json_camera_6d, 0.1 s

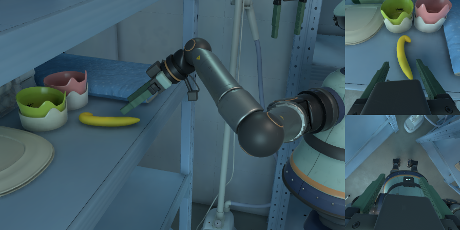R 348 -253 1227, -1 90 44, 88 -20 43, 80. L -113 -30 1045, -76 53 39, 15 -44 89, 63. Camera 502, 1 -90 -44
{"right": {"position": [0.348, -0.253, 1.227], "rotation": [-0.474, -0.388, 0.790, 0.880, -0.201, 0.430], "gripper": 0.080}, "left": {"position": [-0.113, -0.030, 1.045], "rotation": [-0.638, -0.728, -0.253, 0.147, -0.437, 0.888], "gripper": 0.063}}

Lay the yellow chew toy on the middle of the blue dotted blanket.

{"right": {"position": [0.348, -0.253, 1.227], "rotation": [-0.474, -0.388, 0.790, 0.880, -0.201, 0.430], "gripper": 0.080}, "left": {"position": [-0.114, -0.030, 1.045], "rotation": [-0.637, -0.728, -0.253, 0.147, -0.437, 0.887], "gripper": 0.063}}
